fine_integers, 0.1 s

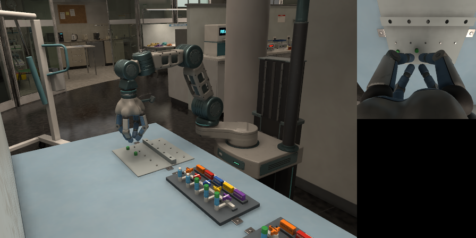R 572 -67 86, 0 0 -100, 68 73 0, 21, tips 0 -20 157, 20 0 158, 0 20 157, -20 0 157. Base. Camera 928 916 502, -47 -82 -32, -86 51 -3
57232,-6731,8612,-11468,-29226,-20,2136,0,-1994,15712,2044,0,15751,0,2042,15736,-1999,0,15723,0,0,0

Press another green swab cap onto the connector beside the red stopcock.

57210,-6685,8507,-11478,-29232,-3,2170,0,-2015,15721,2087,0,15719,0,2014,15758,-2083,0,15701,0,1,1
